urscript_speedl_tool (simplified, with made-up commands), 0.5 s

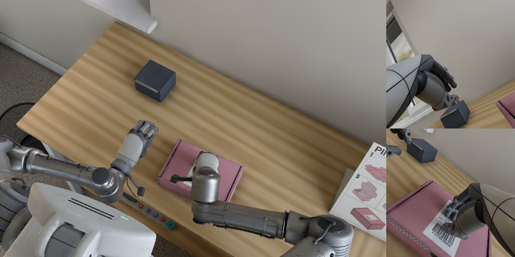R 52 1234 541, -13 99 7, 28 -3 96, 13, tips 16 36 134, 25 65 136, 7 65 134, -11 66 131. L -100 1164 647, 37 55 75, -24 83 -50, 15, tips 16 -35 135, 25 -66 135, 6 -66 135, -12 -67 132. Base. Camera 1323, 2 87 50, 100 -3 0

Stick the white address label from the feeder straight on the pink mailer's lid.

right: speedl(in_tool([0.016, -0.052, -0.034, 0.16, 0.00, 0.12]), a=5)
right: rq_move(222)
right: set_thumb([0.000, 0.000, 0.000])
right: set_index([0.000, 0.000, 0.000])
right: set_middle([-0.002, 0.000, 0.001])
right: set_ring([0.000, 0.000, 0.000])
left: speedl(in_tool([-0.031, -0.022, 0.020, -0.04, -0.01, 0.01]), a=5)
left: rq_move(219)
left: set_thumb([0.000, 0.000, 0.000])
left: set_index([0.000, 0.000, 0.000])
left: set_middle([0.000, 0.000, 0.000])
left: set_ring([0.000, 0.000, 0.000])
set_base([0.000, 0.000, 0.000])
